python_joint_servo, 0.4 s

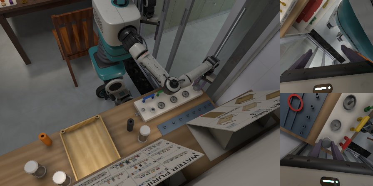R joints 45 65 -40 86 -108 97 -14, 455 -468 82, -1 1 -100, -45 89 1, 39. L joints 145 -2 -112 118 -41 53 -31, 241 -39 228, 1 0 -100, -84 54 -1, 128. Torso joints 380. Base. Camera -299 -944 1164, 28 45 -85, 91 -41 9
right.servo_j([0.781, 1.128, -0.692, 1.508, -1.883, 1.694, -0.245])
right.gripper.move(0.039)
left.servo_j([2.531, -0.036, -1.950, 2.062, -0.714, 0.928, -0.536])
left.gripper.move(0.128)
torso.move(0.380)
base.move(0.000, 0.000, 0.000)

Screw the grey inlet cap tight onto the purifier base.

right.servo_j([0.718, 1.096, -0.592, 1.511, -1.929, 1.725, 0.593])
right.gripper.move(0.033)
left.servo_j([2.530, -0.037, -1.951, 2.063, -0.716, 0.925, -0.536])
